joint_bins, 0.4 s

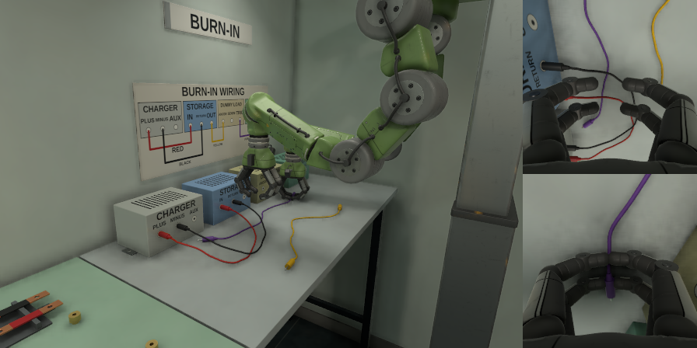R joints -12 -4 24 80 136 125 132, 459 -115 -3, 0 0 -100, 96 29 0, 0, tips 18 -7 129, 18 5 130, -18 11 129, -18 -12 129. L joints -6 -19 44 89 116 153 126, 421 160 91, 0 0 -100, -100 -7 0, 27, tips 19 22 131, 18 -22 130, -18 -22 131, -18 22 130. Torso joints 807. Base. Camera -92 898 397, 55 -80 -25, -82 -57 1

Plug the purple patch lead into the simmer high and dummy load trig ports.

141 110 146 143 111 155 102 0 128 128 128 128 128 128 128 128 128 128 128 128 120 132 125 127 127 129 133 55 128 128 128 128 128 128 128 128 128 128 128 128 128 128 128 128
